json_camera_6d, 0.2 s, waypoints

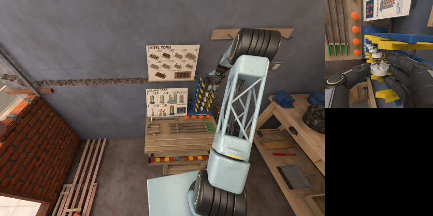R 415 -181 1110, -2 44 90, -5 -90 44, 39, tips 0 -30 175, 30 23 177, 0 32 179, -30 23 177. Base. Camera 1080, 0 -67 -74
{"arm": {"position": [0.415, -0.181, 1.110], "rotation": [-0.998, 0.039, -0.039, -0.053, -0.897, 0.438], "gripper": 0.039, "thumb": [0.000, -0.030, 0.175], "index": [0.030, 0.023, 0.177], "middle": [0.000, 0.032, 0.179], "ring": [-0.030, 0.023, 0.177]}, "base": [0.000, 0.000, 0.000]}

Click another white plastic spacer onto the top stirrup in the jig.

{"arm": {"position": [0.414, -0.190, 1.119], "rotation": [-0.999, 0.041, -0.036, -0.052, -0.901, 0.430], "gripper": 0.024, "thumb": [0.000, -0.024, 0.174], "index": [0.030, 0.023, 0.177], "middle": [0.000, 0.023, 0.177], "ring": [-0.030, 0.023, 0.177]}, "base": [0.000, 0.000, 0.000]}
